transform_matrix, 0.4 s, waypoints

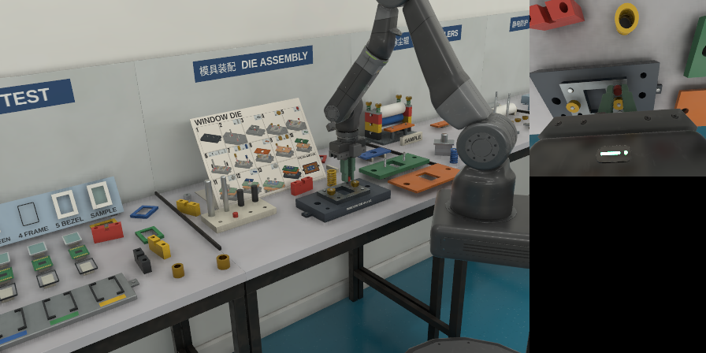R 436 -149 65, 0 1 -100, -58 -82 0, 14. Base. Camera 127 1200 600, 38 -86 -35, -92 -38 -7
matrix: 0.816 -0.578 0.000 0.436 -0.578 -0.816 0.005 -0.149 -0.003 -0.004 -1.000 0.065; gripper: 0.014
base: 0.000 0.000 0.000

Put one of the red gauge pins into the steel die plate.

matrix: 0.816 -0.578 0.001 0.436 -0.578 -0.816 0.004 -0.149 -0.002 -0.004 -1.000 0.060; gripper: 0.000
